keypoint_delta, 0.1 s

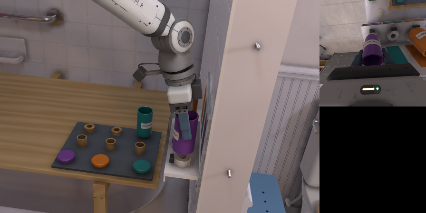R 96 445 676, 24 97 -3, 11 0 99, 53. Base. Camera 735, 4 50 86, 100 -7 0

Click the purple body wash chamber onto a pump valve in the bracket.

R500503501501500511499500491 B500500500
